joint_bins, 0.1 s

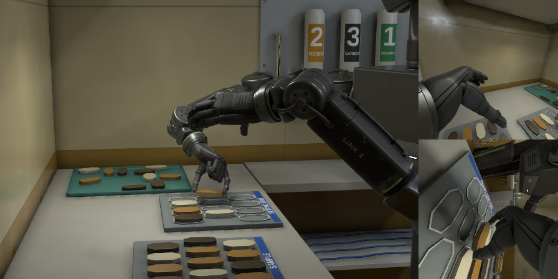R joints 79 83 -92 100 138 -76 -147, 409 -317 852, 40 46 -79, -75 66 0, 44, tips 13 0 105, 13 75 106, 6 38 53, -8 35 47, -18 35 43. L joints 60 25 -31 96 78 -62 33, 575 9 1078, -9 -78 -62, -87 36 -33, 81, tips 13 10 103, 18 -89 104, 3 -89 105, -11 -90 102, -24 -88 86. Torso joints 621. Base. Camera 1124 960 1256, -48 -86 -19, -87 49 0

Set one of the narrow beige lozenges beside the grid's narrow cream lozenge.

150 118 98 123 132 126 117 91 128 128 128 128 128 128 128 128 128 128 128 128 128 128 128 128 128 128 128 128 128 128 255 128 128 128 128 128 128 128 128 128 128 128 128 128 128 128 128 128 128 128
